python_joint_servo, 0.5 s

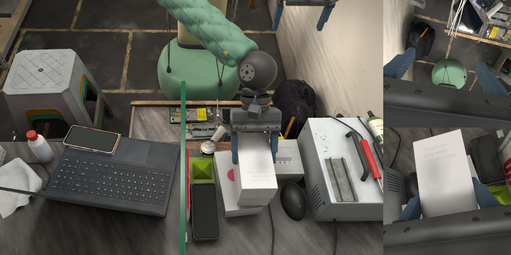R joints 59 0 -62 44 21 -53 48, 1098 72 224, 64 2 -77, 0 -100 -2, 79. L joints 39 31 -36 104 50 -115 43, 763 210 356, 0 0 -100, 0 -100 0, 110. Torso joints 841. Camera 1482 -93 894, -58 2 -82, 1 100 2
right.servo_j([1.028, 0.005, -1.076, 0.760, 0.369, -0.925, 0.846])
right.gripper.move(0.079)
left.servo_j([0.683, 0.537, -0.631, 1.817, 0.865, -2.011, 0.747])
left.gripper.move(0.110)
torso.move(0.841)

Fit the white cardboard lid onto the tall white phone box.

right.servo_j([1.027, -0.009, -1.083, 0.722, 0.354, -0.906, 0.842])
right.gripper.move(0.077)
